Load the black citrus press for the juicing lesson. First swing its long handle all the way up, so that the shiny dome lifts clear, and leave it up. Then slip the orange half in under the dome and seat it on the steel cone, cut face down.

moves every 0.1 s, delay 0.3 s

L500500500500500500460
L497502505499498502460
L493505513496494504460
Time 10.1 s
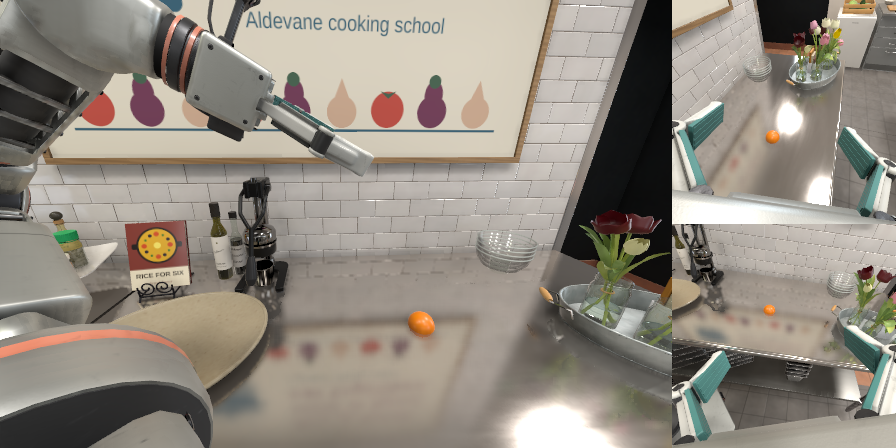C518 R604517239487544589592472527144e647564167 L506501335582543537529525408144e381516323

L487510524493489507460
L481515533491484509482
L475521540490482510500
L470527544489480509500
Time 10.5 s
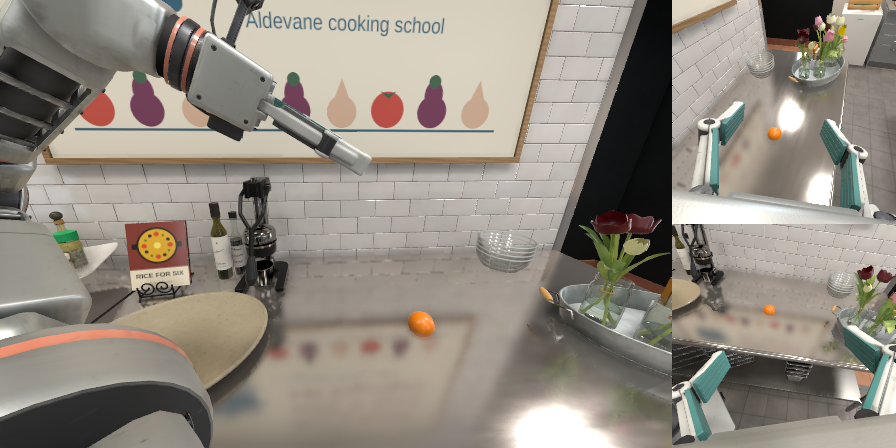C518 R604517239487544589592472527144e647564167 L504502338579547540533523408090e381514322

L464532546489480509500
L459534546490480508500
L456536545491481507500e492520505
L454538543491481506500e491527508
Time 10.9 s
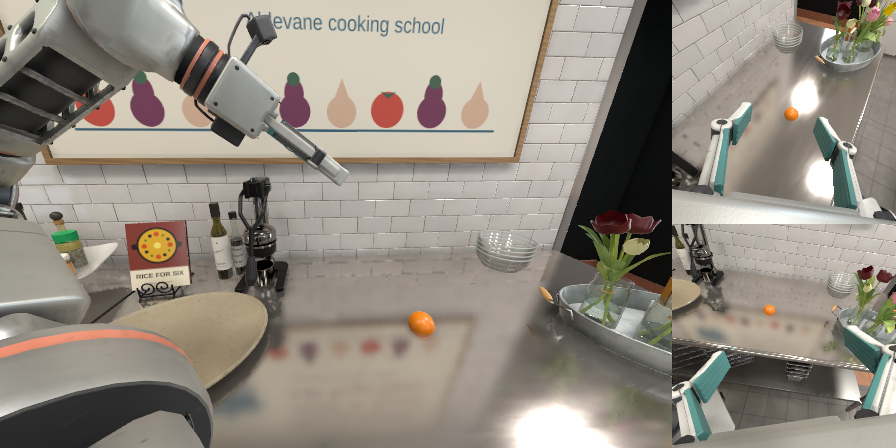C518 R604517239487544589592472527144e647564167 L495510352564560548550516415085e380514321

L454542540491482506500
L455545538491483506500
L457548536490484505500
L460550535490484505500
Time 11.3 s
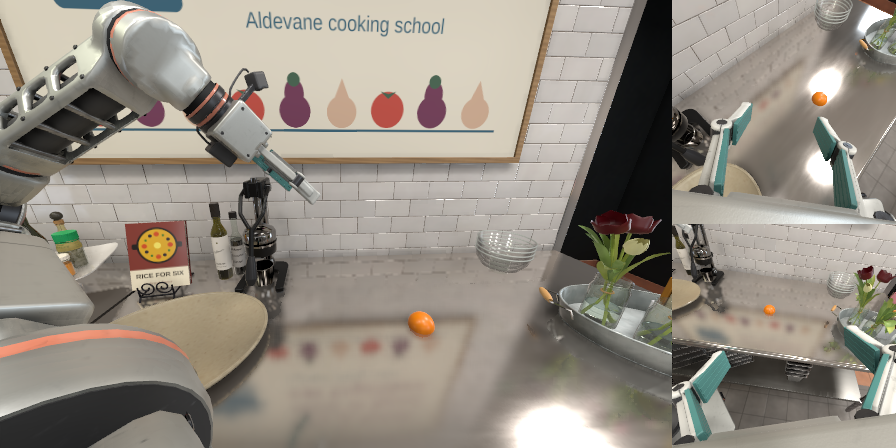C518 R604517239487544589592472527144e647564167 L479523367549570553565511425085e377523323

L462552534489483504500
L462552531490483503500
L459551527490483502500
L454550524492484501500
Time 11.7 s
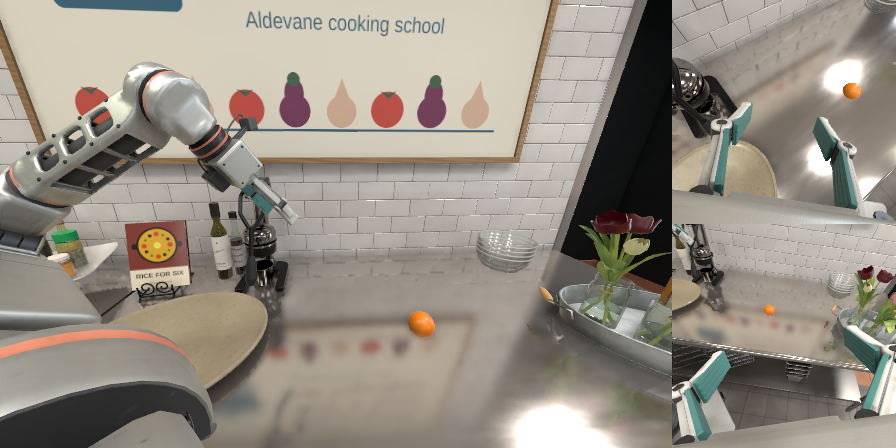C518 R604517239487544589592472527144e647564166 L466539379536578551577506437085e375535326

L450551520493485499500
L449551515495486496500
L450552511497486494500
L453553510500486492500
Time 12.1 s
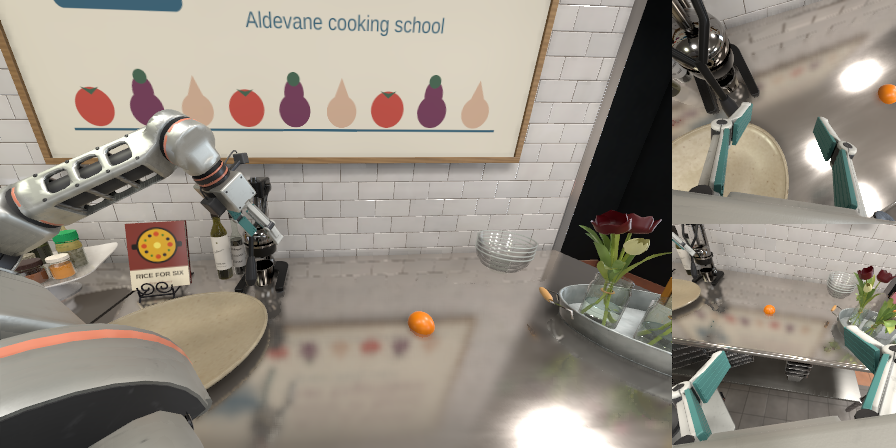C518 R604517239487544589592472527144e647564167 L451556388526583549588500452085e369537316

L461554511502487491500
L473551513504490491500
L485544514505492493500e492520480
L494534514506495495500
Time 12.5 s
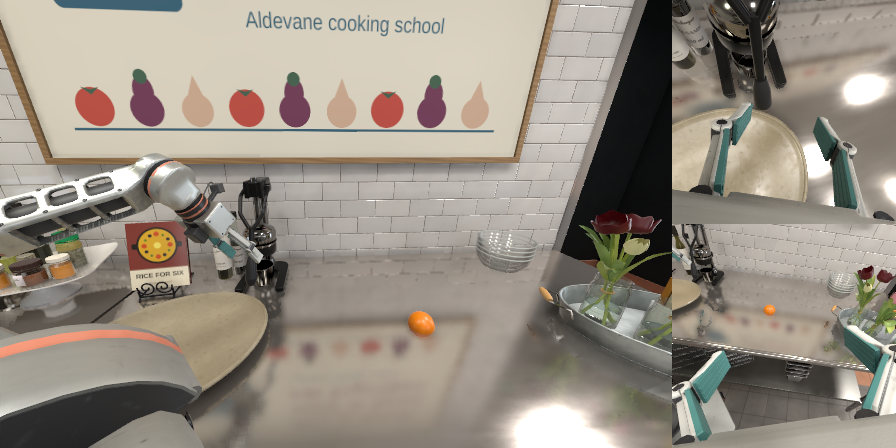C518 R604517239487544589592472527144e647564167 L435574392526582551594492466085e361541300

L499523511505497497500
L501512507
hold
hold
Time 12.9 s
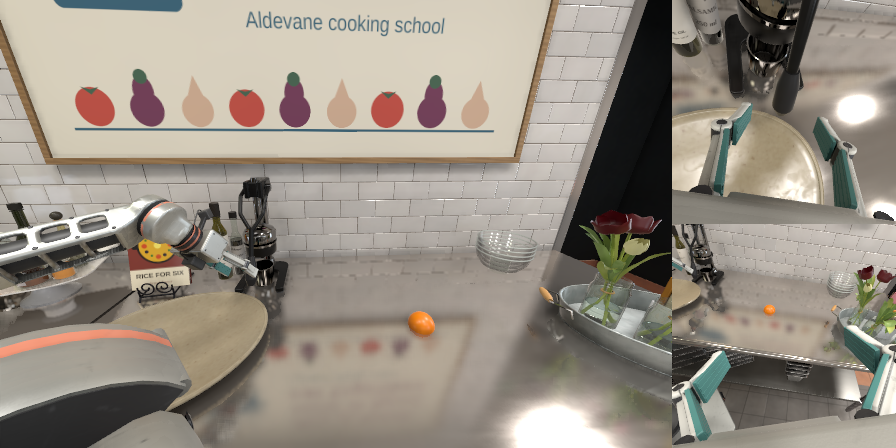C518 R604517239487544589592472527144e647564167 L432587396528577558595487472085e360547294

hold
hold
L503507506501499500500
L506515512502499500500
L509522518503499500500
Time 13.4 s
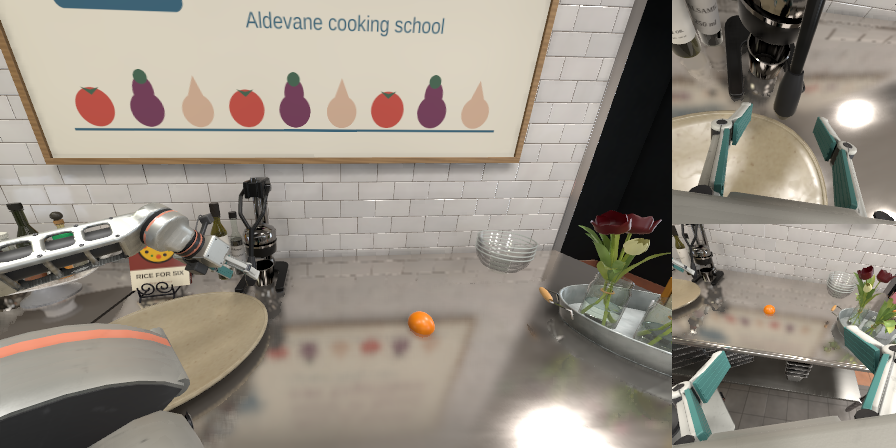C518 R604517239487544589592472527144e647564167 L432588397528576559595487473085e360547294

L509524521504499499500
L508521519504499499500
L506516514
L504509508
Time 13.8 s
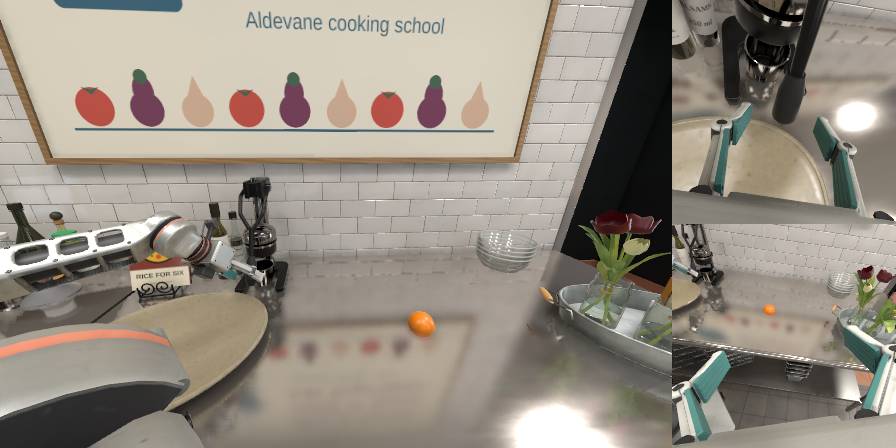C518 R604517239487544589592472527144e647564167 L434594402527574561595487473085e360548299

L502504504501500500500
hold
hold
hold
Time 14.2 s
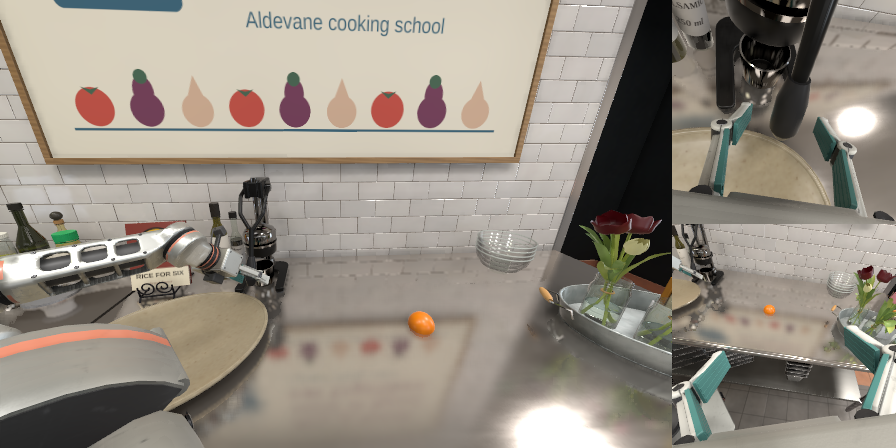C518 R604517239487544589592472527144e647564167 L436598406527572563596487473085e361549302

L500500500500500500460
L500500499500500500460
L500500499500500500460
L500500500500500500460
L500500500500500500467
hold
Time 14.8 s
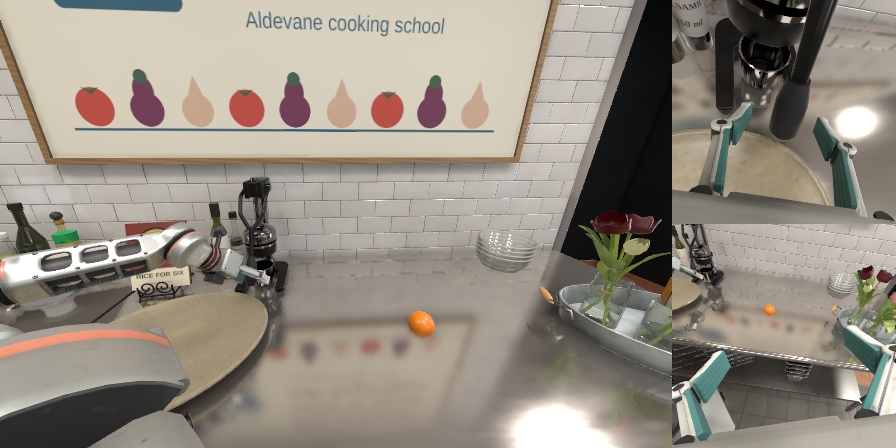C518 R604517239487544589592472527144e647564167 L436598406527572564596487473076e361549302

hold
hold
L500496495498500500500
L500489485494499500500
